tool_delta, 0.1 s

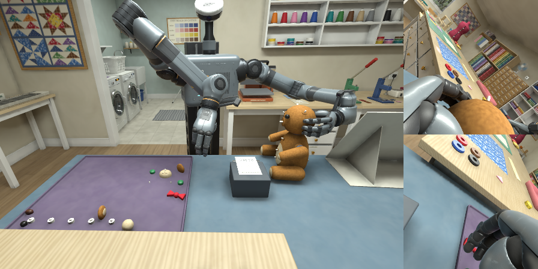R 7 331 608, -11 99 9, -32 6 -95, 37, tips 17 20 124, 26 73 125, 6 73 125, -13 40 66. L 367 254 675, -99 1 15, 15 -2 99, 96, tips 16 20 119, 28 -93 126, 6 -98 126, -17 -92 121. Base. Camera 469, -1 42 91, 100 2 0

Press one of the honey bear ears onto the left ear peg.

R466502531504476521500t500500500i500499500m500500500r500500500 L500500500500500500488t501465507i499529499m499515500r497504501 B500500500
